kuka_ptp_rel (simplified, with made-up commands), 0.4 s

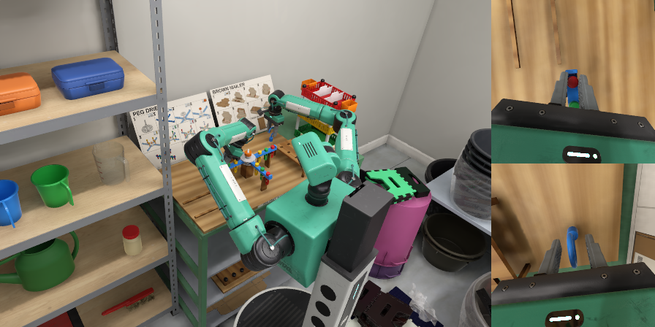R joints 112 56 -113 73 -77 89 -68, 664 -498 70, 0 0 -100, 99 -13 0, 38. L joints 125 -2 -114 86 -70 95 -37, 562 -27 132, 21 45 -87, 92 -39 2, 17. Torso joints 454. Base. Camera -419 921 1166, 53 -60 -60, -71 -70 7

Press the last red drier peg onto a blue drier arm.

R: PTP_REL {A1 -0.94, A2 0.08, A3 -2.13, A4 0.69, A5 0.33, A6 -3.05, A7 0.17}
L: GRIP(0.3)
